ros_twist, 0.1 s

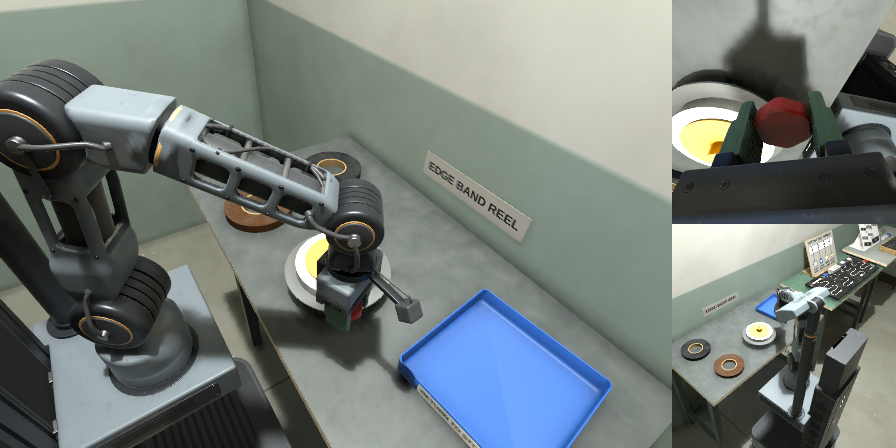R 348 -208 936, 0 1 -100, -92 -40 0, 45. Base. Camera 136 -482 1421, 42 62 -67, 84 -55 2

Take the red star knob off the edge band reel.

twist: {linear: {x: -0.011, y: -0.020, z: -0.216}, angular: {x: 0.00, y: 0.00, z: 0.00}}
gripper: {position: 0.035}
cmd_vel: {linear: {x: 0.000, y: 0.000}, angular: {z: 0.00}}
